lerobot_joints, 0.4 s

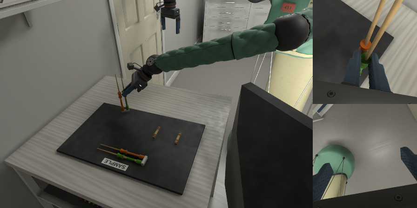R joints 1 122 -17 129 -72 59 -151, 511 -535 1099, 0 0 -100, 0 -100 0, 110. L joints 88 -7 -112 59 -124 32 59, 977 -370 945, 62 -45 -64, -59 -81 0, 13. Torso joints 728. Base. Camera 1372 388 1492, -49 -64 -60, -76 64 -6
{"right_j1.pos": 1.2, "right_j2.pos": 122.2, "right_j3.pos": -16.6, "right_j4.pos": 128.8, "right_j5.pos": -71.7, "right_j6.pos": 59.3, "right_j7.pos": -151.3, "right_grip.pos": 100, "left_j1.pos": 88.4, "left_j2.pos": -7.2, "left_j3.pos": -112.1, "left_j4.pos": 58.7, "left_j5.pos": -124.2, "left_j6.pos": 31.6, "left_j7.pos": 59.2, "left_grip.pos": 12, "t1.pos": 727.6, "forward.pos": 0.0, "left.pos": 0.0, "turn_left.pos": 0.0}

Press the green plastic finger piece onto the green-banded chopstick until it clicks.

{"right_j1.pos": 0.5, "right_j2.pos": 121.9, "right_j3.pos": -16.2, "right_j4.pos": 128.4, "right_j5.pos": -71.9, "right_j6.pos": 59.3, "right_j7.pos": -151.3, "right_grip.pos": 100, "left_j1.pos": 87.3, "left_j2.pos": -7.9, "left_j3.pos": -113.0, "left_j4.pos": 57.2, "left_j5.pos": -124.5, "left_j6.pos": 30.5, "left_j7.pos": 59.4, "left_grip.pos": 0, "t1.pos": 729.8, "forward.pos": 0.0, "left.pos": 0.0, "turn_left.pos": 0.0}
